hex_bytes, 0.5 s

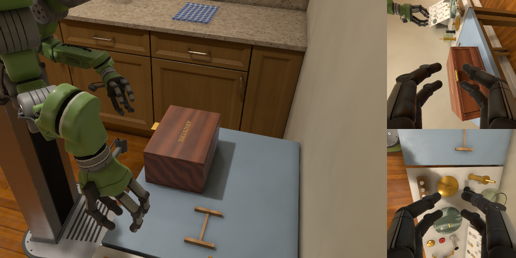R -118 541 409, 25 97 -6, 94 -26 -24, 35, tips 18 -25 147, 18 25 147, -18 25 147, -18 -25 147. L -209 618 932, 49 21 -84, -10 98 18, 36, tips 18 26 147, 18 -25 146, -18 -25 147, -18 25 147. Base. Camera 1570, 2 61 79, 100 -3 0

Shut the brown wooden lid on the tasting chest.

800800800800800800B9A8008008008008008008008008008008008007F580C815800800800B7B800800800800800800800800800800800800800800800
